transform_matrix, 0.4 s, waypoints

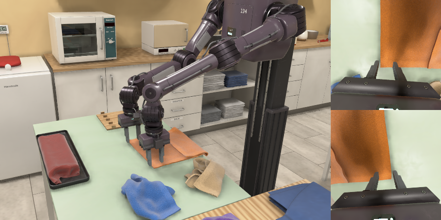R 585 -100 825, -6 0 -100, 100 -1 -6, 40. L 576 117 826, -6 0 -100, -100 0 6, 40. Base. Camera 1046 1099 1482, -43 -82 -38, -89 45 2
right matrix: 0.012 0.998 -0.056 0.585 1.000 -0.012 -0.003 -0.100 -0.003 -0.056 -0.998 0.825; gripper: 0.040
left matrix: -0.005 -0.998 -0.058 0.576 -1.000 0.005 0.000 0.117 0.001 0.058 -0.998 0.826; gripper: 0.040
base: 0.000 0.000 0.000

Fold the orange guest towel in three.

right matrix: 0.011 0.999 -0.053 0.584 1.000 -0.011 -0.002 -0.100 -0.003 -0.053 -0.999 0.814
left matrix: -0.005 -0.999 -0.054 0.576 -1.000 0.005 0.000 0.117 0.000 0.054 -0.999 0.814
